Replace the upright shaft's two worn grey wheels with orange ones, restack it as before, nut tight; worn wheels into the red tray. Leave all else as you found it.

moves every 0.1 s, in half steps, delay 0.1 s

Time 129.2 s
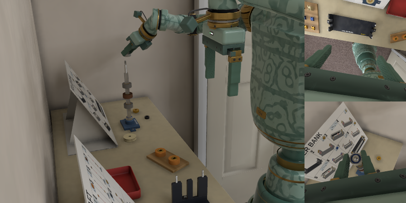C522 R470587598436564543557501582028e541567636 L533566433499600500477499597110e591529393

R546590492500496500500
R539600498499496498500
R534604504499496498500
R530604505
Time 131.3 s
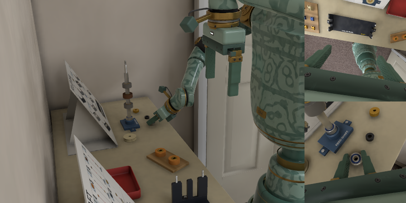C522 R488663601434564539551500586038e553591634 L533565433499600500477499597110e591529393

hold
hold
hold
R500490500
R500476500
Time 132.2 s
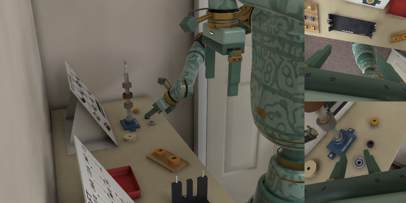C522 R487649600434565539551500586041e553585638 L533565434499600500477499597110e591529393

R477402483501506502500e480474501
R473402482502506501497
R470404481502506499500
R472404480500506500500
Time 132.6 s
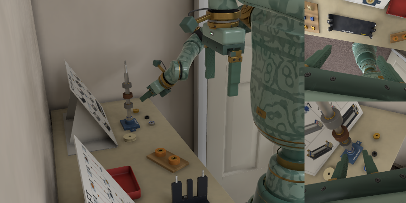C522 R482628596436564542554500584035e549580637 L533566433499600500477499597110e591529393

R463412491
R448424505500504500500
R443448519
R449476526500502500497
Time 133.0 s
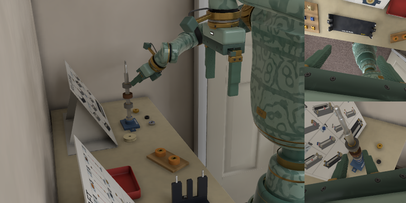C522 R472613596437565543557500582035e544577635 L533565433499600500477499597110e591529393

R458492528
R469496523501500502500
R481498515
hold
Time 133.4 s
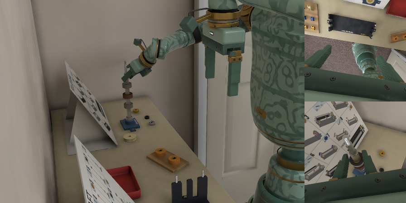C522 R465612601437564544557500582032e543575635 L533565434499600500477499597110e591529393

hold
R502500499500500500477
hold
hold
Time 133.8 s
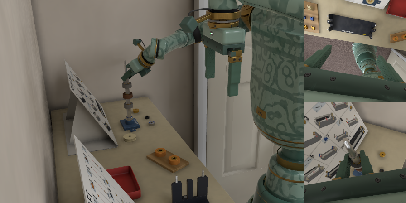C522 R465612601437564543557500582017e543575635 L533566433499600500477499597110e591529393

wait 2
R501486502
R501468502
R500440500
R500418500
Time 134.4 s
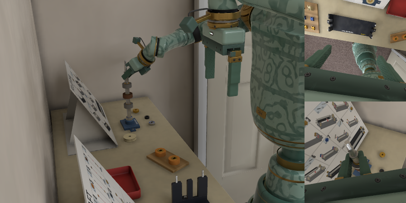C522 R465605601437564543557500582017e543573636 L533566433499600500477499597110e591529393

R500408500
R498404501
R503416495
R512440489
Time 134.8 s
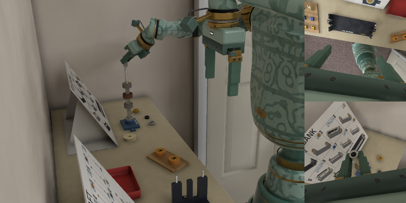C522 R465588601437565543557500582017e540568635 L533565434499600500477499597110e591529393

R522490480
R531548469
R537590466
R533604469500502500500
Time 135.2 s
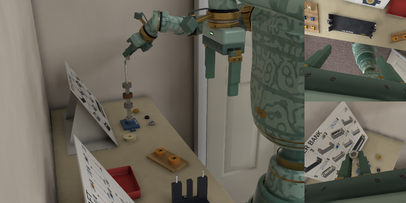C522 R471593595437564543557500582017e540571634 L533566433499600500477499597110e591529393

R532610473
R530612474e507542488
R527610476e506540484
R527612476500502500500e508546482
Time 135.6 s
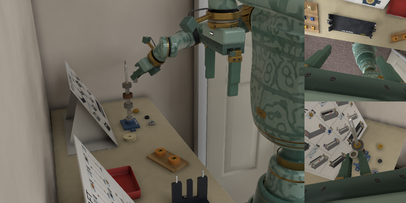C522 R477617589437564544558500582017e541580631 L533565434499600500477499597110e591529393

R525610477e509548477
R525612477e508546473
R524610479
R521610484
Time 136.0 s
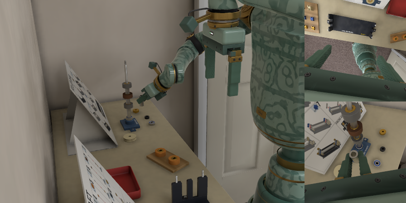C522 R481641585438564545559500581017e543590625 L533565433499600500477499597110e591529393

R513596488
R507572494
R504550499
R502536501
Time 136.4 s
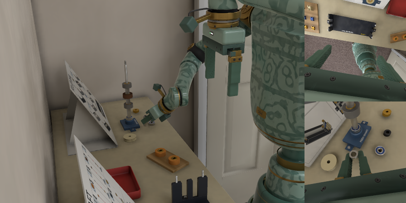C522 R483658583438564545559500581017e544596620 L533565433499600500477499597110e591529393

R500522500
R500510500
hold
hold
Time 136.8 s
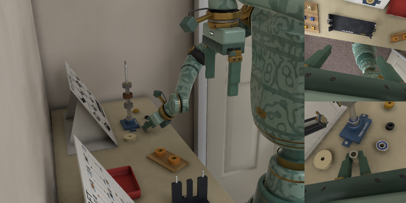C522 R483661583438564545559500581017e544597620 L533565433499600500477499597110e591529393

R502500499500500500516
hold
hold
R501498502
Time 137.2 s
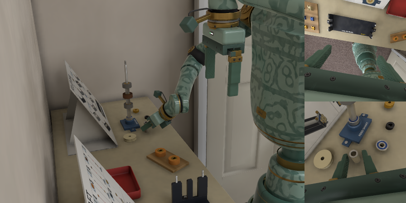C522 R483661583438564545559500581033e544597619 L533566433499600500477499597110e591529393

R501490502
R500458500
R498422501
R495398505e491464529
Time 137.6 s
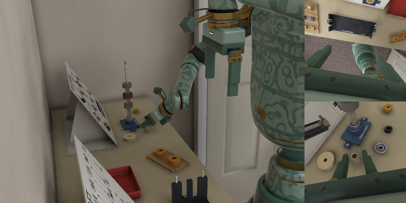C522 R483653583438564545559500581033e544595622 L533566433499600500477499597110e591529393

R493390512500500500512e490458532
R485390522e494454533
R476392533500498500511
R462400545
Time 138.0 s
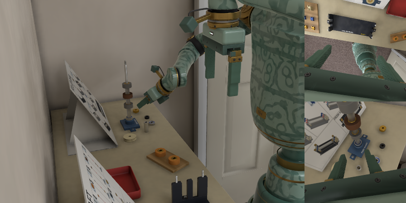C522 R479627589437564543557501582055e543585630 L533565433499600500477499597110e591529393

R451416552
R443446552
R442474546
R453492535
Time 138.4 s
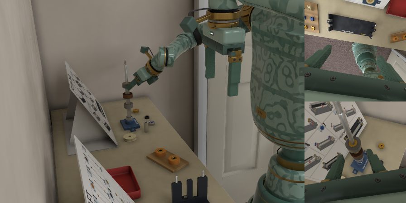C522 R469618598437565544558500582055e543577634 L533566433499600500477499597110e591529393

R469498523501498502500
R485498512
hold
R502498499500500500500
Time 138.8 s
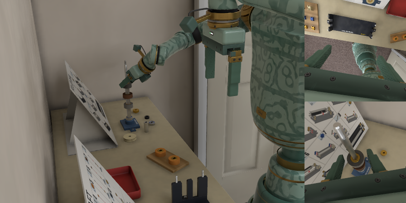C522 R465618601437564543557500582055e543576635 L533565433499600500477499597110e591529393

hold
hold
R500500500500500500475
hold
hold
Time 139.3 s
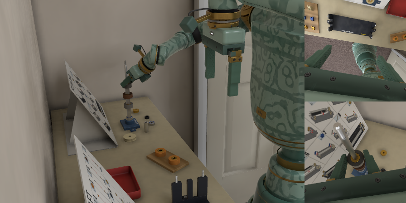C522 R465618601437564543557500582039e543576635 L533565433499600500477499597110e591529393

hold
R500494500
R500472500
R500444500
R500416500
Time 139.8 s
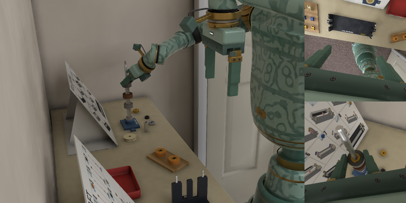C522 R465614601437564543557500582039e543574635 L533566434499600500477499597110e591529393

R500398500
R500388500
R499394496
R499414488500498500500
